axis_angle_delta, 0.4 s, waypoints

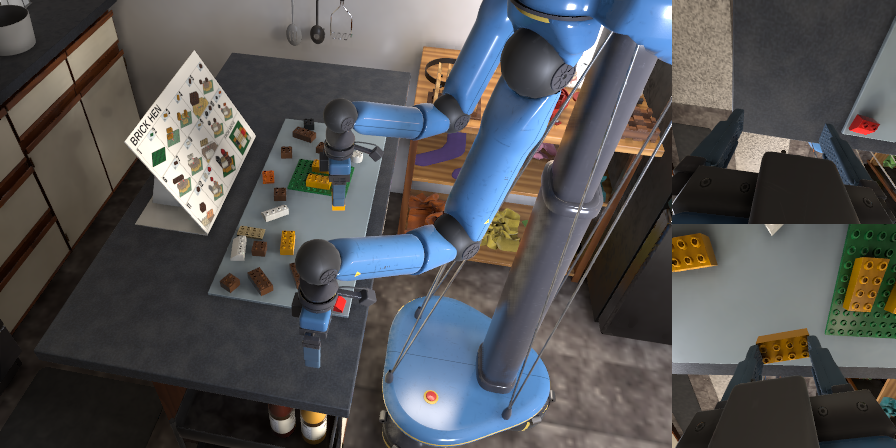R 420 48 999, 0 0 -100, 22 -98 0, 56. L 380 470 998, 0 0 -100, 0 -100 0, 94. Base. Camera 251 1058 1910, 12 -70 -71, -98 -19 2

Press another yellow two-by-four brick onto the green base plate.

right position: 1.3 -9.9 -0.2; rotation: 0.00 0.00 -1.00 10.3; gripper: 4.7
left position: 0.0 0.0 0.0
base: 0.0 0.0 0.0
